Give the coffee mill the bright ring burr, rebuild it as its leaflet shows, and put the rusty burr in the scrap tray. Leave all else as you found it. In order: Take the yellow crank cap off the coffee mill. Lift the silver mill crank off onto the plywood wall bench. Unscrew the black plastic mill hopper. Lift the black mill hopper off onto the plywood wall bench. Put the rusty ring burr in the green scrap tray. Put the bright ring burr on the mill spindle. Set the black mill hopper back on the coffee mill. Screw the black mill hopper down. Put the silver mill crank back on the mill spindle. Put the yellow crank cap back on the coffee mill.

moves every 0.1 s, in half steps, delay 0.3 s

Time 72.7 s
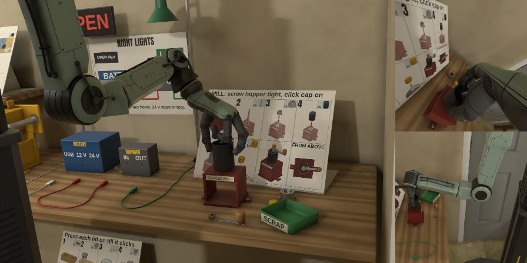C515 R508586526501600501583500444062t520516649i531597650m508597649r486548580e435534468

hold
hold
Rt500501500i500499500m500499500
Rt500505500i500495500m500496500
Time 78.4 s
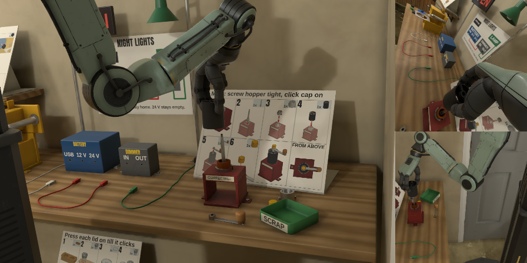C515 R499557529500600500462500593050t520521649i532590650m508590650r486552567e446533464

R457590513503528500500
R463594510503528500500
R466596510501526499500
R467598509501524499500
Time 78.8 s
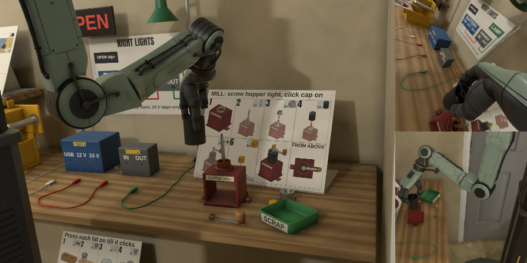C515 R488570533499600499480501598050t520521649i532590650m508590650r486552567e433535458

R470598509501524499500
R473592509501524499500
R480578505501520499500
R489560503501514499500
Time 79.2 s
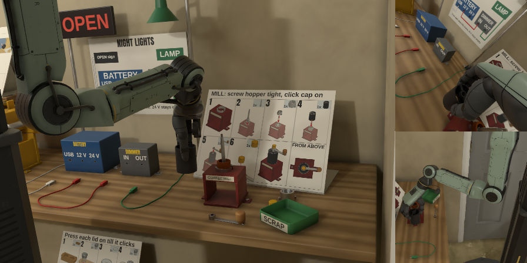C515 R480594535499600500502500600050t520521649i532590650m508590650r486552567e420535448

R497544500
R500528500
R500512500
hold
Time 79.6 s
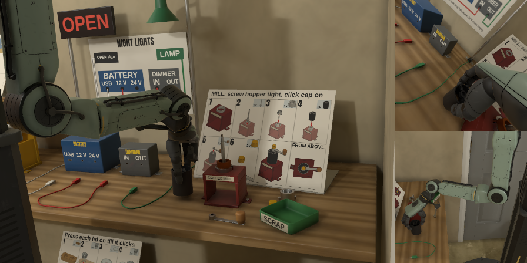C515 R477607536499600500513500599050t520521649i532590650m508590650r486552567e419535445

hold
R500500500t501527494i498486497m500487496
Rt500505500i500498500m500498500
Rt500499500i500501500m500501500
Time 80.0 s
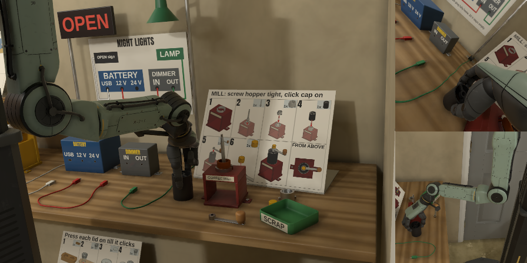C515 R477610536499600500513500599050t520521649i532590650m508590650r486552567e419535445

hold
Rt500501500i500501500m500501500
Rt500500499i500501500m500501500
Rt500497500i500504500m500504500
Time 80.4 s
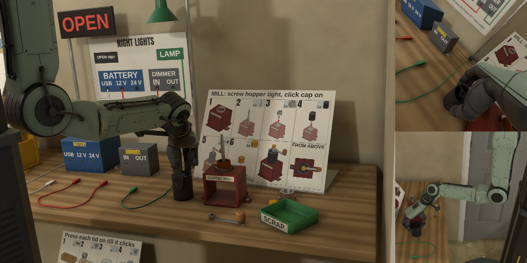C515 R477610536500600500513500599054t520519649i532591650m508592650r486552567e419535445

Rt500493500i499508500m500508500r500498505
Rt500492500i499509500m500510500r500499506
Rt500496500i499505500m500505500r500499506
Ri500501500m500501500r500499506
Rt500501500m500498500r500498505
R500490500r500498505
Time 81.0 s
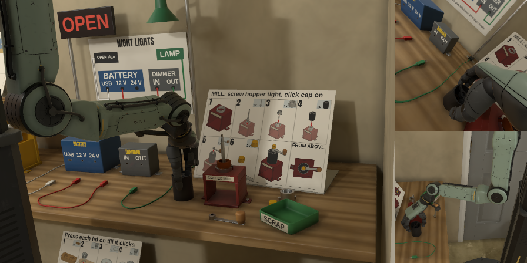C515 R477610536500600500513500599070t520511649i531600650m508601650r486551572e419535446

R500470500
R504448499500502500500
R510434496500506500500
R523424492500508500500
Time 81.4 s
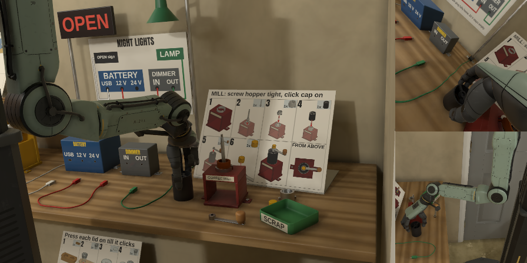C515 R477608536500600500513500599069t520512649i531600650m508600650r486549579e418535445

R543416487499512501500
R560414482499516501500
R568418479499516501500
R574424477500516500500
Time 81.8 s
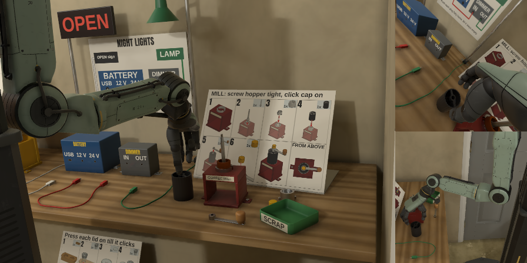C515 R479595535500600501517499599069t520512649i531600650m508600650r486548579e417535444

R580434474499516499500
R577454474497516500500
R564478481497514500500
R543508487499510501500
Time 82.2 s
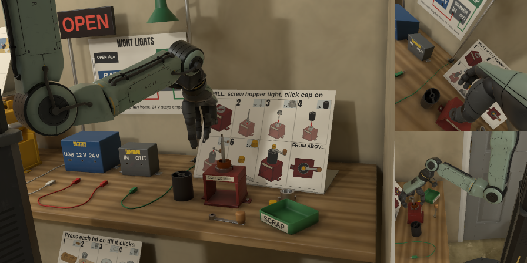C515 R496575530500600501530499595069t520512649i531600650m508600650r486548579e424536451

R520538495
R504560499
R497570500500500497500
R497570500
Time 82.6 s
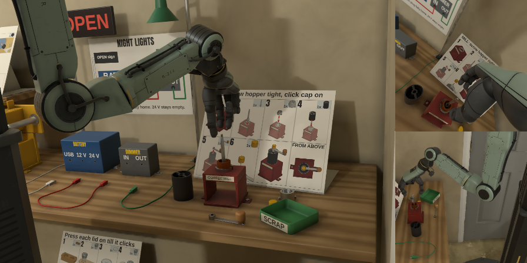C515 R507572526499600500538500593069t520512649i531600650m508600650r486548579e429536454

R499560499
R500548500
R500538500
R500526500
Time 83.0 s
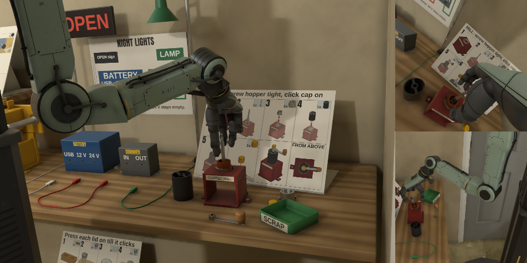C515 R507588526499600500538500592069t520512649i531600650m508600650r486548579e427536453

R500512500
R500504500
hold
hold
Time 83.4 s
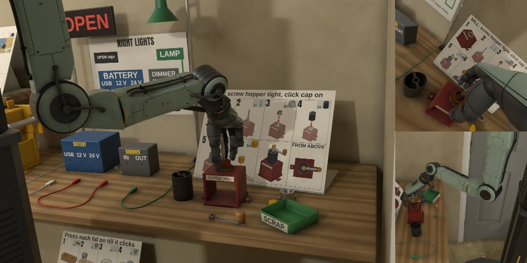C515 R507595526499600500538500592069t520512649i531600650m508600650r486548579e427536453

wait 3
Rt500503500i500498500m500497500
Rt500506500i500495500m500495500
Rm500495500
Rt500505500i500495500m500495500
Rt500504500i500495500m500495500
